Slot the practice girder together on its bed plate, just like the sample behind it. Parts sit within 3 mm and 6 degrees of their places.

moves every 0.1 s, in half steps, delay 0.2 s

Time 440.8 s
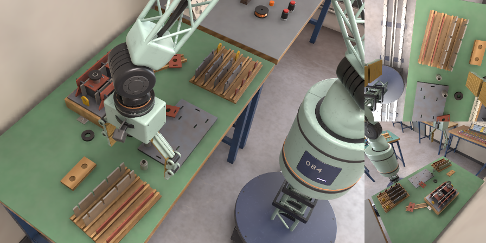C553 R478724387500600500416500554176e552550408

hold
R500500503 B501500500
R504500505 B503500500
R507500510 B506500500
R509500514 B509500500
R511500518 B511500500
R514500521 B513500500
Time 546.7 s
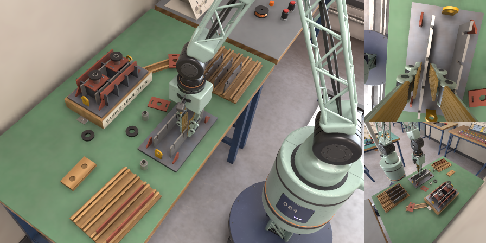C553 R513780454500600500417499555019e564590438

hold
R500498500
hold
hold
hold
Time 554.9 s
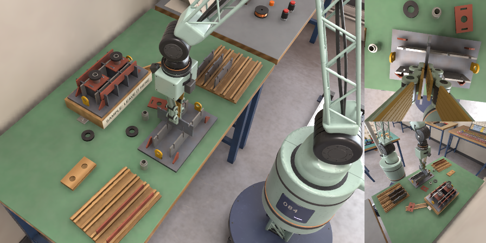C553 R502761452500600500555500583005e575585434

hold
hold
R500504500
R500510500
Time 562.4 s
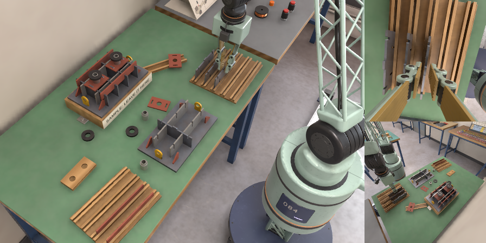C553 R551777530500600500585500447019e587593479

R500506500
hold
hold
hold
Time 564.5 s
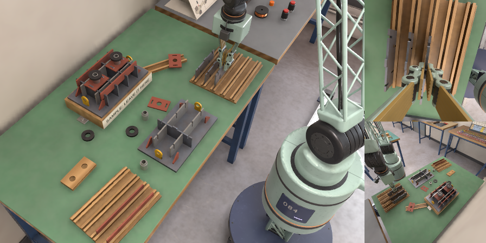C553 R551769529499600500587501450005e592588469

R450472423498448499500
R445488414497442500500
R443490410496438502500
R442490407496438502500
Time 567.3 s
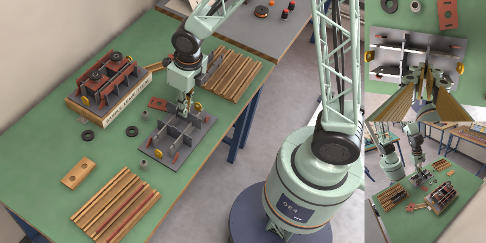C553 R510769465499600499555501583005e572587442

R500518500
R500518500
R500520500
R500520500
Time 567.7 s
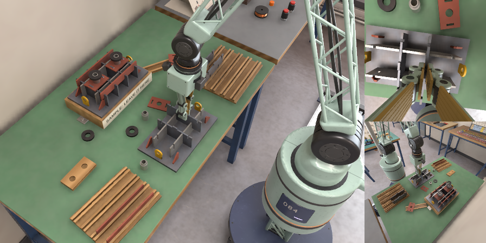C553 R510773465499600499555501583005e569589443

R500518500
R500514500
R500510500
R500508500
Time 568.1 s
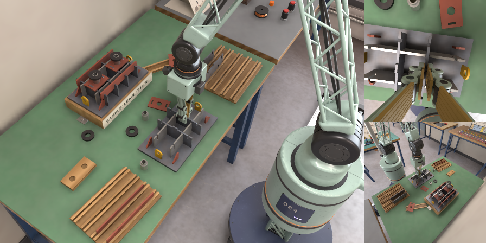C553 R510777465499600499555501583005e565590444

hold
hold
R500504500500500500513
hold
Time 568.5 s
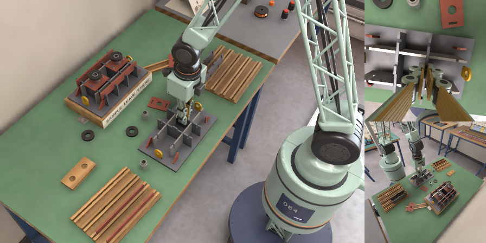C553 R510779465499600499555501583005e564591445

hold
hold
hold
hold
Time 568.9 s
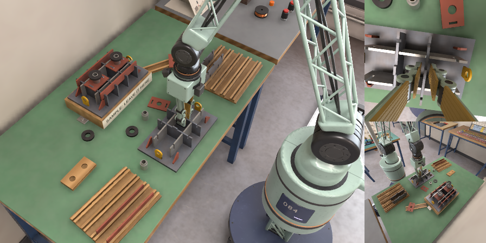C553 R510779465499600499555501583019e563591445

R500488500
R500472500
R502448501
R500430503
R507420518500510500500
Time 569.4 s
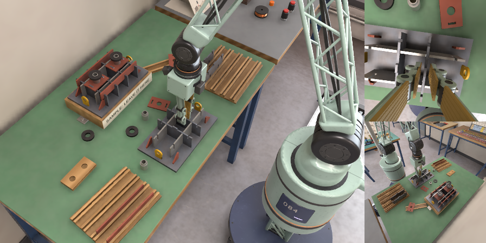C553 R510774465499600499555501583019e569589443

R510426537500522500500
R517452565498536499500
R524478585500548497500
R528500603500558497500
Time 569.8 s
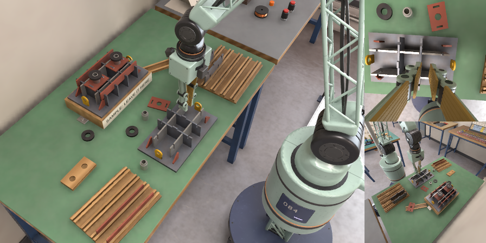C553 R513758475498600499570502571019e582584441

R532510608502562497500
R532514614502564497500
R534514612505564496500
R532514614505564496500
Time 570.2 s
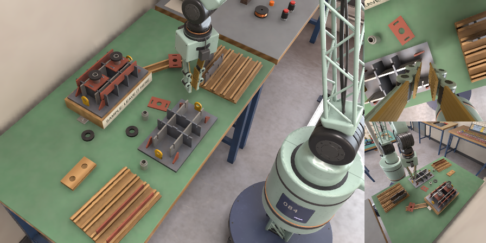C553 R518760494498600498592503539019e583586452

R531514613505564496500
R532514614505564496500
R533514609505564496500
R530514604505560496500
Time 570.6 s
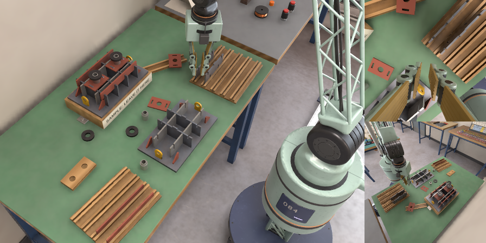C553 R526762520499600498599501488019e582589465

R527514595505554496500
R524518575505542496500
R517522558506532499500
R511520536506522499500
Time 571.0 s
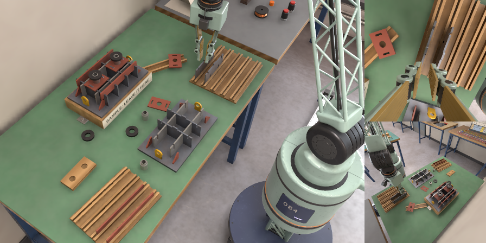C553 R531766538499600498589499455019e581593477

R506512522504514498500
R502506511
R501502506
hold
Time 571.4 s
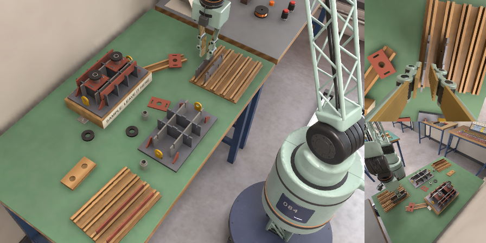C553 R532768542500600499585500447019e580595481

hold
hold
R500508500
R500516500
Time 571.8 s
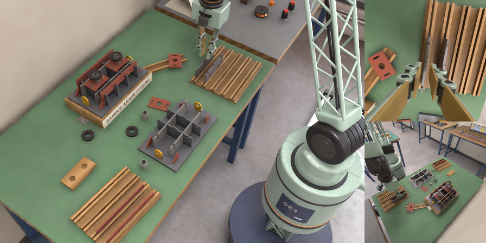C553 R532768542500600500585500447019e580595480

R500530500500500497500
R500540500
R500540500
R500532500
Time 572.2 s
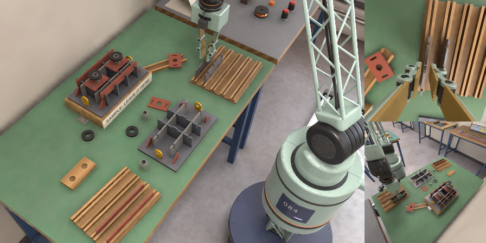C553 R532775542501600499585498447019e577598484

R500522500
R500514500
R501506498
hold
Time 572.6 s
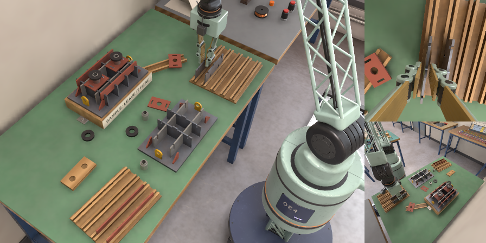C553 R532779542501600499585499447019e575600487

hold
hold
R500500500500500500481
hold
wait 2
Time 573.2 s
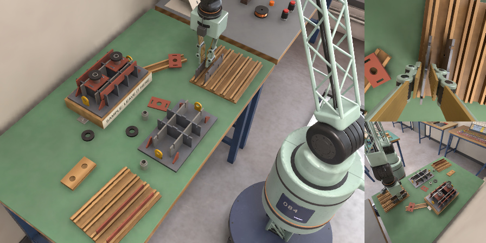C553 R532779542501600500585499447015e575600487

hold
hold
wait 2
R500488500
R500474500
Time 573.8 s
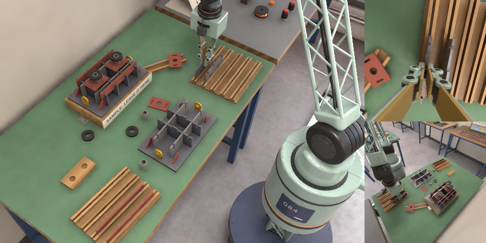C553 R532779542501600500585499447005e575600487

R500448500
R500428497500496500500
R497420478498486499500
R491428458500472500500
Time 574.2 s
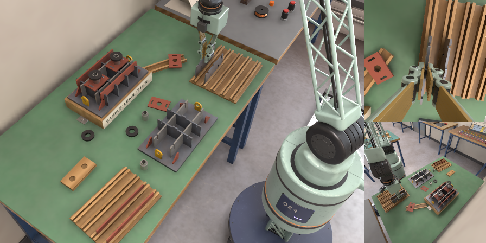C553 R532770542501600500585499448005e579596481

R484450431500452500500
R481472408500438500500
R476486395498430499500
R476488392497428500500
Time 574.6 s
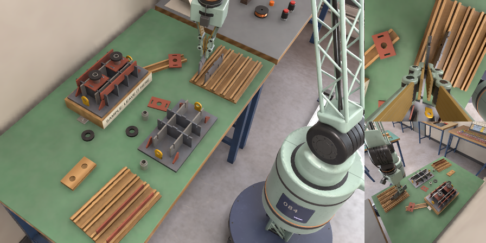C553 R529759526501600502599499484005e584589467

R476490392494426501500
R477490390494426501500
R477488390494428501500
R478488392494428501500
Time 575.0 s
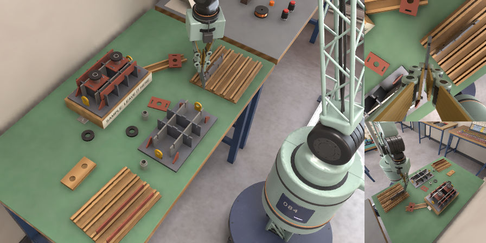C553 R524757506501600503595498531005e585585454

R478496402494432501500
R481504411494440501500
R486516432493454502500
R491526451493468502500
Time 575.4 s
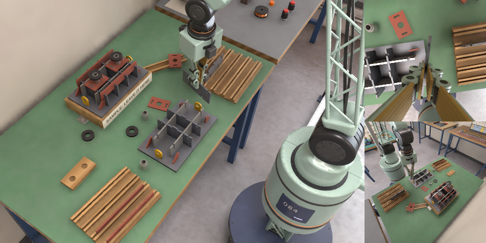C553 R520756485500600503569497572005e587583443

R493526472494480501500
R495516484496490499500
R498506493497496500500
hold
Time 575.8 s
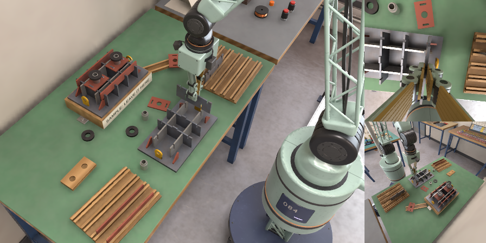C553 R518761478500600501555499583005e583584443

hold
R500504500
R500510500501500498500
R500514500
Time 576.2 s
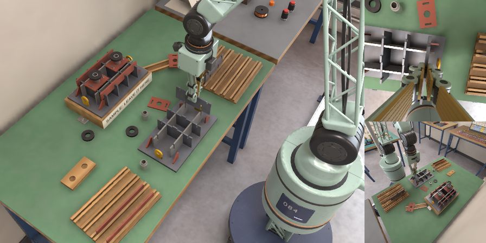C553 R518762477499600500555500583005e583584443

R498516499
R500518500
R500522500
R500522500
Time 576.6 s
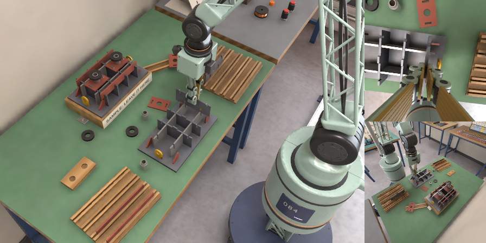C553 R518766477500600501555499584005e579585445

R500522500
R502518501
R502516501
R500518500
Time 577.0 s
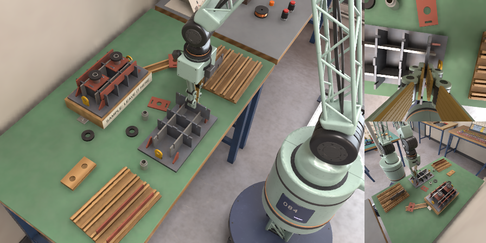C553 R518771477500600501555499584005e575587447

R500520500
R500520500
R500520500
R500518500
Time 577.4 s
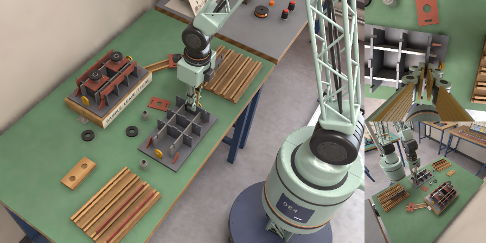C553 R518775477500600501555500583005e571589449

R500514500
R500508500
R500506500
hold
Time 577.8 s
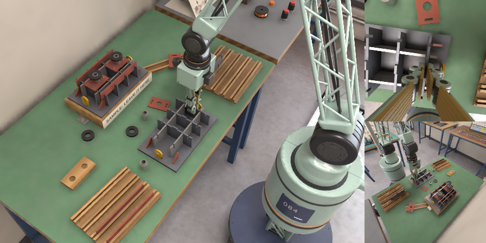C553 R518779477500600501555499584005e568590451

R500502500
hold
hold
R500498500
hold
hold
hold
R500500500500500500513
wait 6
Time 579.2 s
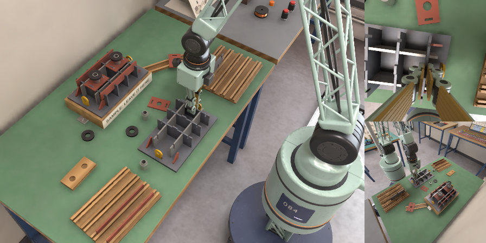C553 R518779477500600501555500584005e568590451

hold
hold
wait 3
R500490500
R500478500
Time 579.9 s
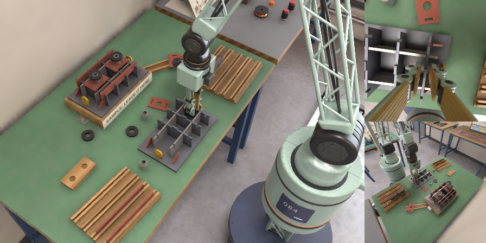C553 R518779477500600501555499584019e568590451

R500452500
R500430503500502500500
R508418516500512500500
R513426532500524500500
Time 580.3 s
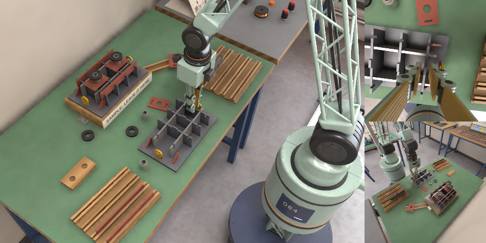C553 R518767478499600501556500583019e576586447

R523452557498542499500
R530478577500558497500
R535502593500568497500
R539512599501574498500
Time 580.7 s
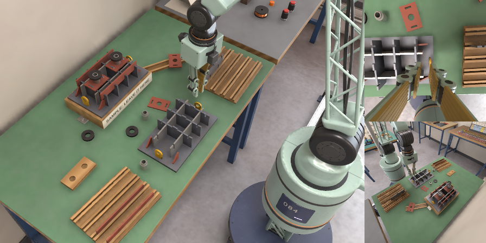C553 R523758491499600500580501560019e587583446

R542516601501576498500
R542516601502576497500
R540516600504576498500
R539516601505574496500
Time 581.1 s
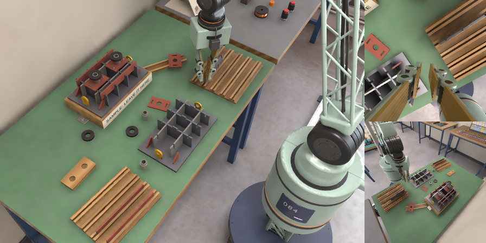C553 R532761511499600498600501510019e587586458

R537514595505570496500
R534516585504562498500
R528520566504550498500
R522524551504538498500
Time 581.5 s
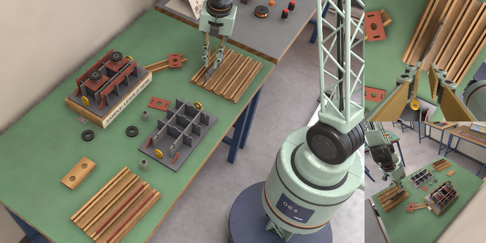C553 R538764528499600498594500467019e587589470

R514522535505526496500
R509514522504516498500
R503506510504508498500
R502502504
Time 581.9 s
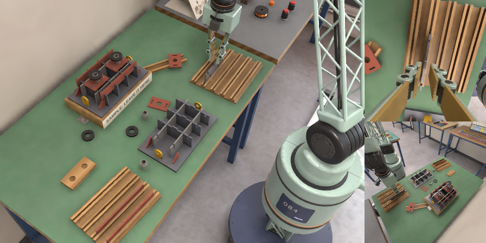C553 R542768536499600499585500448019e586592476

hold
hold
hold
R500508500
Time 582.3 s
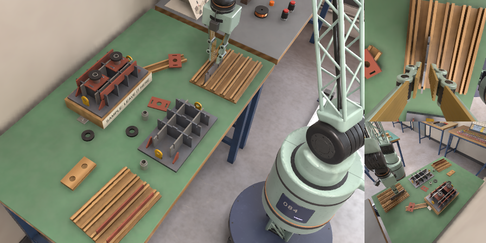C553 R542768536500600500585500447019e586592476

R500516500
R500530500
R500538500
R500540500
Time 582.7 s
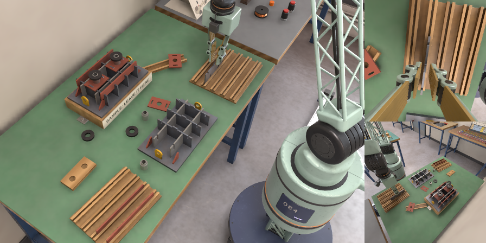C553 R542771536500600500585500447019e584593478

R500534500
R501522498
R500514500
R500506500
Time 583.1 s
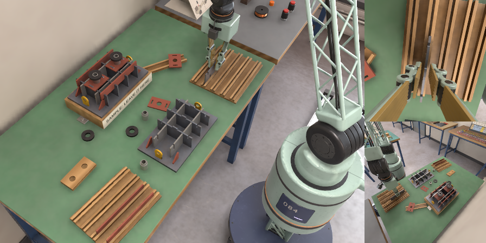C553 R542779536500600500585500447019e581596483

hold
hold
hold
hold
hold
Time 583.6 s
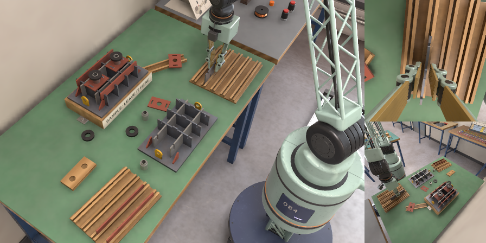C553 R542779536500600500585500447019e580596484

hold
R500500500500500500481
hold
hold
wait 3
